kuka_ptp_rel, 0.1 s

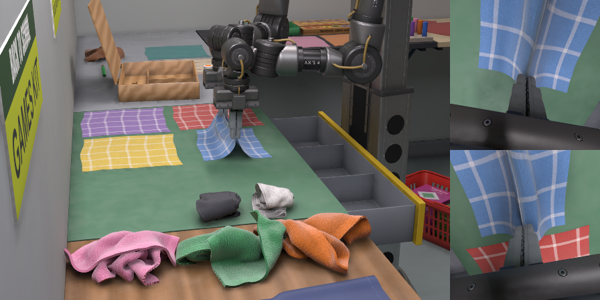R joints 5 -1 -41 96 8 -100 -44, 374 -40 863, 3 -1 -100, 98 -22 3, 2. L joints 3 0 -20 98 7 -99 -90, 420 151 862, 3 -1 -100, -97 22 -3, 2. Torso joints 932. Base. Camera 1100 1709 1437, -36 -87 -34, -92 39 -1

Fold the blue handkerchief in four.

R: PTP_REL {A1 0.74, A2 0.10, A3 -0.24, A4 0.89, A5 -0.10, A6 -1.27, A7 0.34}
R: GRIP(0.0)
L: PTP_REL {A1 0.60, A2 -0.05, A3 -0.08, A4 0.78, A5 -0.09, A6 -1.03, A7 0.21}
L: GRIP(0.0)
